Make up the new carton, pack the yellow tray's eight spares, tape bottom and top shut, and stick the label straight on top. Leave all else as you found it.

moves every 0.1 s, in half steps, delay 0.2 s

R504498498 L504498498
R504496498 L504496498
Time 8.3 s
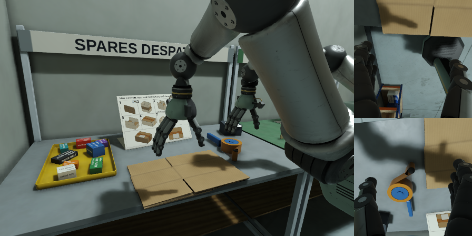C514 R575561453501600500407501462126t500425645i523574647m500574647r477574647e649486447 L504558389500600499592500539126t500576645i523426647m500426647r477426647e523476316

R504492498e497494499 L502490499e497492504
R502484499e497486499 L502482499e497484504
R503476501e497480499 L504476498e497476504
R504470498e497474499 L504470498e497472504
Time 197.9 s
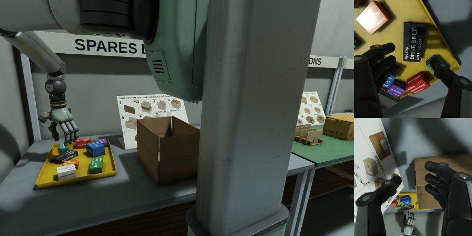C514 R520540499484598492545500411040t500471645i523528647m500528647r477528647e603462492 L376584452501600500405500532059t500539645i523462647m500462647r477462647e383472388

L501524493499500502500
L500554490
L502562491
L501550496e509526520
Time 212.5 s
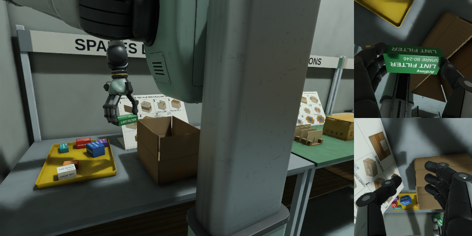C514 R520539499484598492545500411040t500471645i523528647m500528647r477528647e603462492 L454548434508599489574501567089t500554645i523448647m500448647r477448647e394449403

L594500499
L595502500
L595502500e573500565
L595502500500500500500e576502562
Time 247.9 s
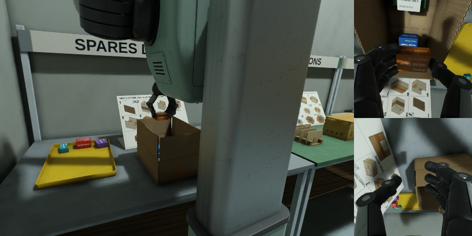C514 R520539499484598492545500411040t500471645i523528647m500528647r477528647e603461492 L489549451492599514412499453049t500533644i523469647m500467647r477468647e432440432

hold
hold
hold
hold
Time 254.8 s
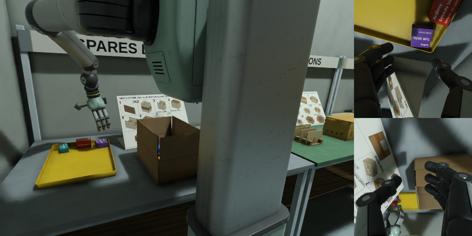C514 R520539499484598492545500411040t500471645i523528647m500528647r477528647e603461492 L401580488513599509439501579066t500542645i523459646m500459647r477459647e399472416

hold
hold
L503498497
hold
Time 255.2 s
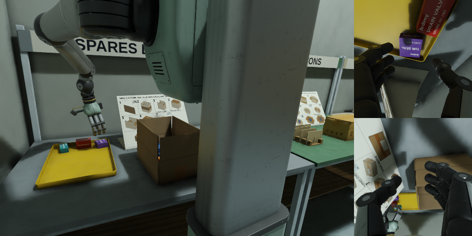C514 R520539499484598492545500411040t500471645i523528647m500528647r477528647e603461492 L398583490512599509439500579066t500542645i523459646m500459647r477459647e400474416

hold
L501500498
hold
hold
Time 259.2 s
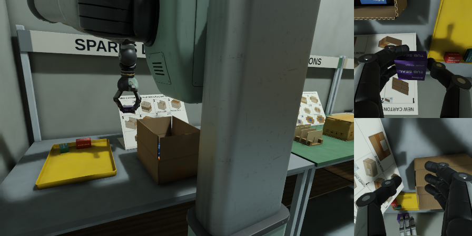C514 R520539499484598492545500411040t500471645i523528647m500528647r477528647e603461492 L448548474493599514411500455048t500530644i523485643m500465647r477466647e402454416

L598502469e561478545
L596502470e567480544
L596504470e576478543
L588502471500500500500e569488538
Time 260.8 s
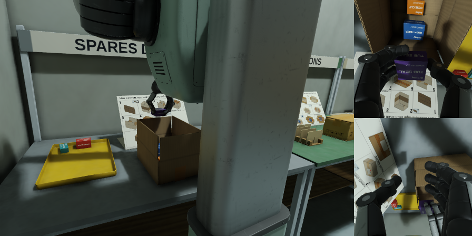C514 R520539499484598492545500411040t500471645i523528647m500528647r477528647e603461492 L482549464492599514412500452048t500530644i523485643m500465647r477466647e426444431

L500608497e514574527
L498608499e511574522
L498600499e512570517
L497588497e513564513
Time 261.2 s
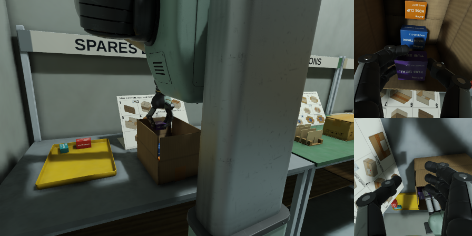C514 R520539499484598492545500411040t500471645i523528647m500528647r477528647e603461492 L482571464492599514412500452048t500530644i523485643m500465647r477466647e428459436

L498566496
L498544496
L500520497
hold
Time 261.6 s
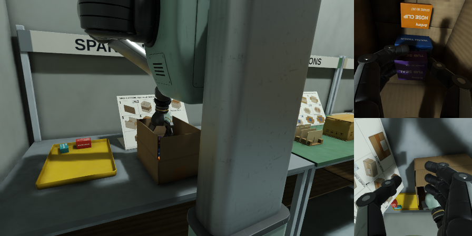C514 R520539499484598492545500411040t500471645i523528647m500528647r477528647e603462492 L482586464492599514412500452048t500530644i523485643m500465647r477466647e430470438

L500500497
hold
Lt500480495m500519496r500517496
Lt500493499m500506499r500506499
Lt500500499m500499500r500499500
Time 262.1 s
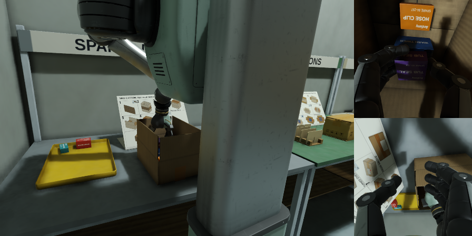C514 R520539499484598492545500411040t500471645i523528647m500528647r477528647e603462492 L482587464493599514412500452048t500531644i523485643m500465647r477467647e430471438

Lt500500499i500499500
Lt500500499i500498500m500499500r500499500
Lm500499500
Lt500502500i500496500m500497500r500497500
Lt500506501i500489502m500493500r500493500
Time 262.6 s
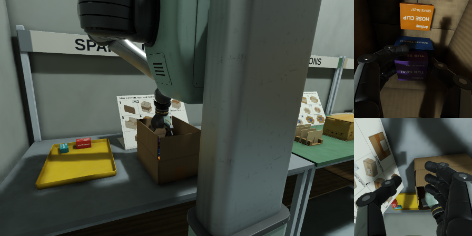C514 R520539499484598492545500411040t500471645i523528647m500528647r477528647e603462492 L482587464493599514412500452053t500534644i523484643m500463647r477464647e430471438

Lt500511501i500481503m500491500r500490500
Lt500509501i500480503m500494500r500494500
Lt500505501i500485502m500499500r500498500
Lt500502500m500502500r500502500
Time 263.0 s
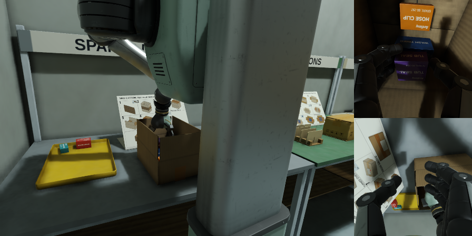C514 R520539499484598492545500411040t500471645i523528647m500528647r477528647e603462492 L482587464493599514412500452069t500541645i523467646m500455647r477456647e430471438

Lm500503500
Li500498500m500503500
L500490497
L500452497
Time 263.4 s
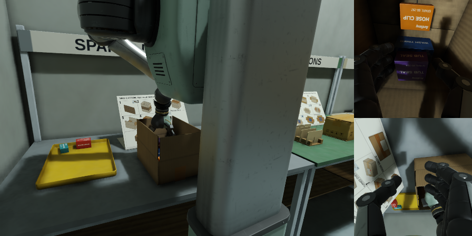C514 R520539499484598492545500411040t500471645i523528647m500528647r477528647e603462492 L482587464493599514412500452068t500543645i523460647m500457647r477458647e430471438

L500408497e488436490
L498388496e487418484
L499388494t500502500i500498500m500498500r500499500
L501388496t500505500i500494500m500495500r500495500
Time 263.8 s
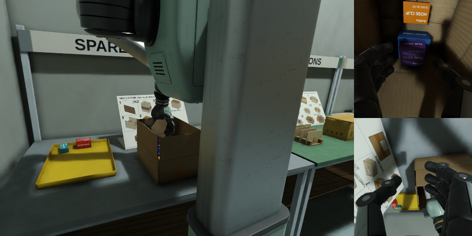C514 R520539499484598492545500411040t500471645i523528647m500528647r477528647e603461492 L482571464493599514412500452068t500543645i523459646m500458647r477458647e428459436

L496392499t500506500i500493500m500494500r500494500
L468422505
L439452512498502499500e455466461
L412478516
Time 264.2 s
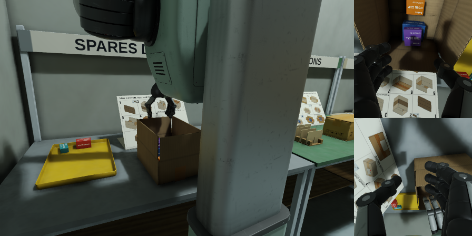C514 R520539499484598492545500411040t500471645i523528647m500528647r477528647e603461492 L479549464493599514412500452077t500548645i523453646m500453647r477453647e423445430

L395494521500502500500
L390502524
L390500524502502501500
L393500521502504501500
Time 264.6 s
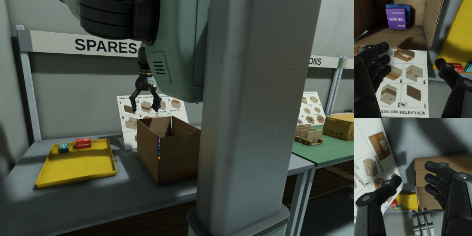C514 R520539499484598492545500411040t500471645i523528647m500528647r477528647e603461492 L458547470493599514411500454079t500549645i523452646m500452647r477452647e409443419

L394500522500504500500e462504458
L391502522e469504465
L394502522502502501500e473508470
L397510522502502501500e476512475
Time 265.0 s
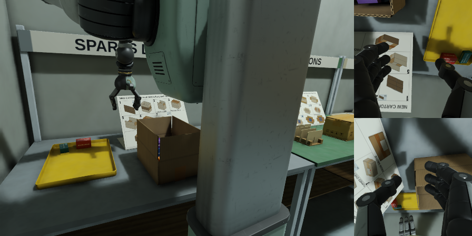C514 R520539499484598492545500411040t500471645i523528647m500528647r477528647e603461492 L434548475494599514410500456079t500549645i523452646m500452647r477452647e400445410

L401522520502502501500
L407534519
L414546517
L416558517
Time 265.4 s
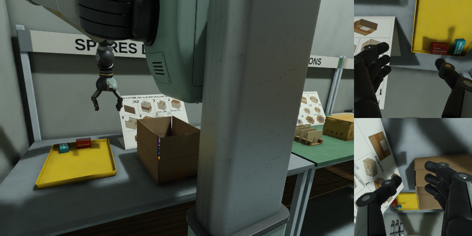C514 R520539499484598492545500411040t500471645i523528647m500528647r477528647e603461492 L412553480494599514410500457079t500549645i523452646m500452647r477452647e395449405

L419566517
L422568516e497562516
L422568516
L422566516e506566521
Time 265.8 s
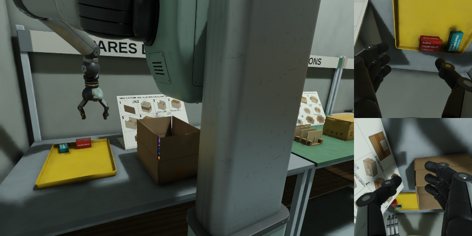C514 R520539499484598492545500411040t500471645i523528647m500528647r477528647e603461492 L394567484494599514410500457079t500549645i523452646m500452647r477452647e394460407

L429562514e511568524
L458536507
L487510503
hold
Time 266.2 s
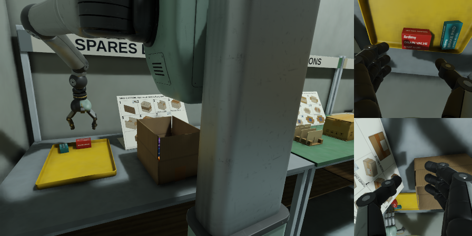C514 R520539499484598492545500411040t500471645i523528647m500528647r477528647e603462492 L380580487494599514410501457079t500549645i523452646m500452647r477452647e395471411

hold
L501496496
hold
L501516496
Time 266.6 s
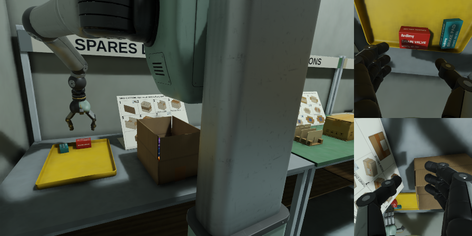C514 R520539499484598492545500411040t500471645i523528647m500528647r477528647e603462492 L380579487494599514410500457079t500549645i523452646m500452647r477452647e395472411

L505548491
L506562489
L504554493
L503542497
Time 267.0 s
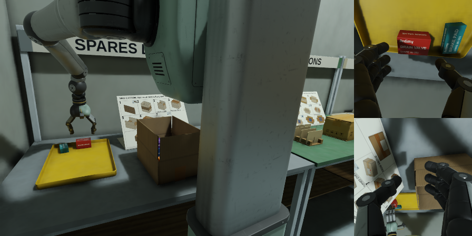C514 R520539499484598492545500411040t500471645i523528647m500528647r477528647e603462492 L381588486494599514410500457079t500549645i523452646m500452647r477452647e396477412

L503538497
L503528497
hold
hold
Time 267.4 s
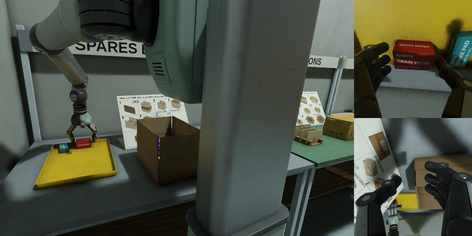C514 R520539499484598492545500411040t500471645i523528647m500528647r477528647e603462492 L381597486494599514410500457079t500549645i523452646m500452647r477452647e398483413

Lt500497500i500502500m500501500r500501500
L500498497t500494500i500506500m500504500r500505500
Lt500490500i500509500m500508500r500508500
Lt500490500i500511500m500511500r500511500
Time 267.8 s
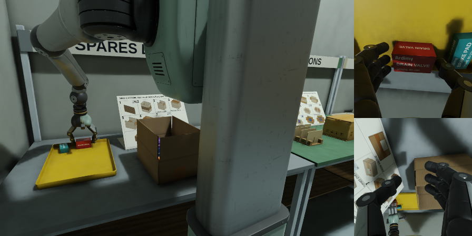C514 R520539499484598492545500411040t500471645i523528647m500528647r477528647e603462492 L381597486494599514410500457076t500547645i523454646m500453647r477453647e398483413

Lt500491500i500511500m500511500r500511500
Lt500495500i500502500m500501500r500502500
Lt500482497i500506499m500506499r500506499
Lt500469493i500512498m500512498r500512498
Lt500467491i500515497m500515497r500515497
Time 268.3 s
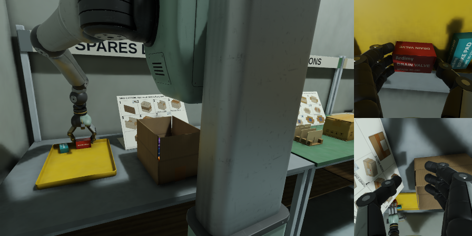C514 R520539499484598492545500411040t500471645i523528647m500528647r477528647e603462492 L381597486494599514410500457066t500543645i523460647m500459647r477460647e398483413

Lt500467491i500518497m500519497r500519497
Lm500521497r500520497
Li500506500m500525496r500523496
L501490498i500499501r500524496
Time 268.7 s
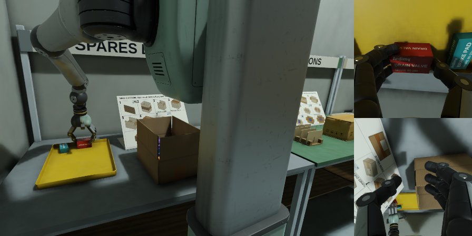C514 R520539499484598492545500411040t500471645i523528647m500528647r477528647e603462492 L381597486494599514410500457063t500538644i523473644m500457647r477458647e398483413

L503450497
L507408495
L524394489e482428478
L546402481
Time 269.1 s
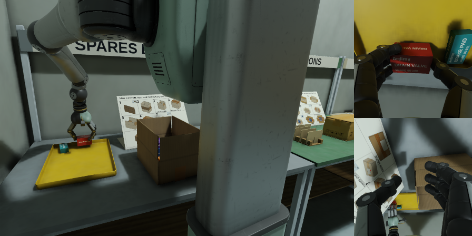C514 R520539499484598492545500411040t500471645i523528647m500528647r477528647e603461492 L381587486493599514410500457063t500538644i523473645m500457647r477458647e395477410

L562410478
L571416476
L580428472498498499500
L586440470498496499500
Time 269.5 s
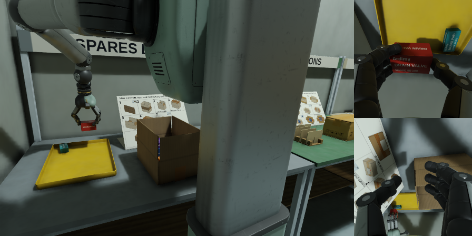C514 R520539499484598492545500411040t500471645i523528647m500528647r477528647e603461492 L393567482493599515410500457063t500537644i523473645m500457647r477458647e391463404

L593448468e506466499
L596452467498496499500
L596452467
L597454466498498499500
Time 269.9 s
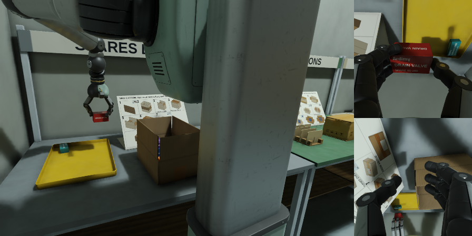C514 R520539499484598492545500411040t500471645i523528647m500528647r477528647e603461492 L413555475493599515411500455063t500537644i523473645m500457647r477458647e391455402

L597456466500496500500
L596462467e531460528
L597474466498498499500e541452536
L597486466e540472540
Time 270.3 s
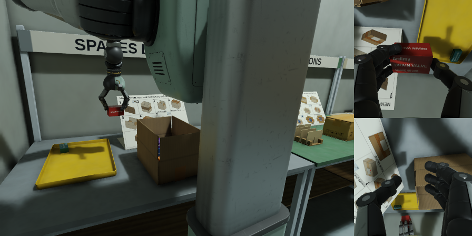C514 R520539499484598492545500411040t500471645i523528647m500528647r477528647e603461492 L434546469492599515412500453063t500537644i523473645m500457647r477458647e395449405

L597494466e541488544
L595500466
L595502466e558482550
L596502465e570470550
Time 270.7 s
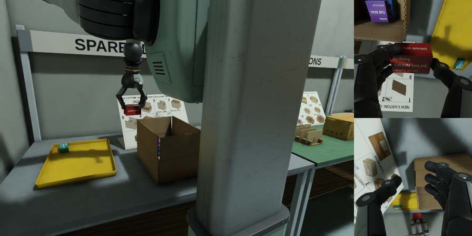C514 R520539499484598492545500411040t500471645i523528647m500528647r477528647e603461492 L455544462492599514412500452063t500537644i523473645m500457647r477458647e404444414

L597502466e572480551
L595502466
L595502466498500499500
L588502468
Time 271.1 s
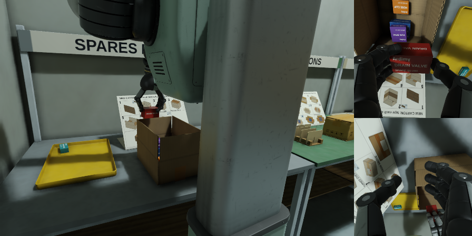C514 R520539499484598492545500411040t500471645i523528647m500528647r477528647e603461492 L477545455492599514412500452063t500537644i523473645m500457647r477458647e420439425

L553500479
hold
L498498496
hold
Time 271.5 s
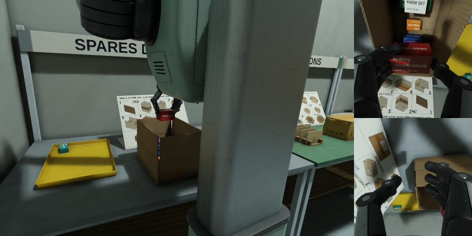C514 R520539499484598492545500411040t500471645i523528647m500528647r477528647e603461492 L490545451492599514412500452063t500537644i523473645m500457647r477458647e430440431

hold
hold
L501546498
L501594498e514562530
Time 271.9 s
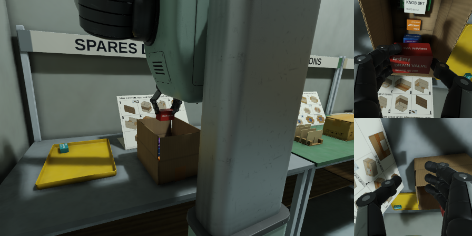C514 R520539499484598492545500411040t500471645i523528647m500528647r477528647e603461492 L489545451493599514412500452063t500537644i523473645m500457647r477458647e430440431

L497612497e519574531
L496610499
L497608497
L498604496
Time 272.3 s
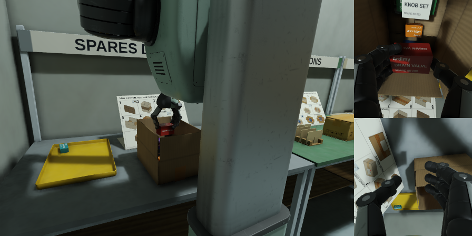C514 R520539499484598492545500411040t500471645i523528647m500528647r477528647e603461492 L489568451493599513412500452063t500537644i523473645m500457647r477458647e433455438

L498586496e516566513
L500560497
L500542497
L500530497
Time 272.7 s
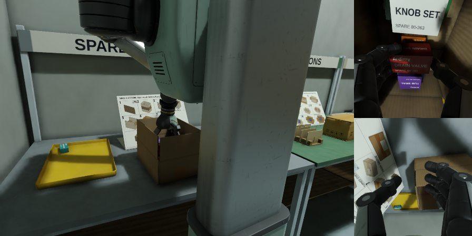C514 R520539499484598492545500411040t500471645i523528647m500528647r477528647e603461492 L489587451493599513412500452063t500537644i523473645m500457647r477458647e436469441

L498516496
hold
hold
hold
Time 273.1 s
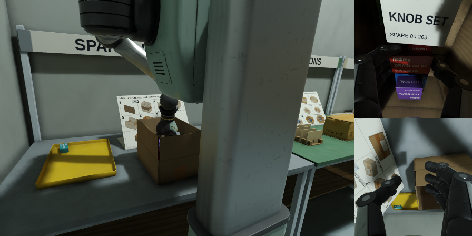C514 R520539499484598492545500411040t500471645i523528647m500528647r477528647e603461492 L489590451493599514412501452063t500537644i523473645m500457647r477459646e436473441

Lt500484497m500513499r500512499
Lt500499500m500500501r500500501
Lt500501500m500499500r500499500
Li500499500
Lt500501500i500498500m500500499r500500499
hold
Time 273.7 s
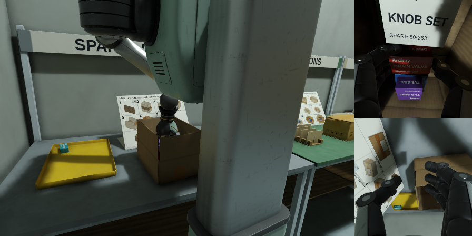C514 R520539499484598492545500411040t500471645i523528647m500528647r477528647e603461492 L489591451493599514412501453068t500540644i523472645m500455647r477456647e436473441

Lt500504500i500493500m500496500r500496500
Lt500510500i500483501m500492500r500491500
Lt500512500i500476500m500490500r500490500
Lt500508500i500484501m500494500r500494500
Li500493500m500499500r500499500
